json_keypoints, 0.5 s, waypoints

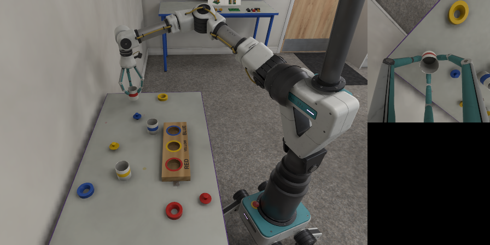R 552 -671 84, 0 0 -100, 0 100 0, 46, tips 0 -28 199, 26 15 199, -26 15 199. Base. Camera 667 403 745, -27 -71 -65, -94 35 0
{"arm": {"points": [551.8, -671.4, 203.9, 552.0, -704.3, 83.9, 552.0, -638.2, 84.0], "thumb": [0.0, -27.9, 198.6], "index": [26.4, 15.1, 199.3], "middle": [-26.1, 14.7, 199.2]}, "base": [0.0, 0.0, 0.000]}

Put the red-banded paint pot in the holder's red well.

{"arm": {"points": [537.3, -554.0, 248.3, 537.8, -579.5, 128.3, 537.7, -528.5, 128.3], "thumb": [0.0, -15.5, 195.5], "index": [8.5, 4.9, 194.0], "middle": [-8.9, 4.4, 193.7]}}
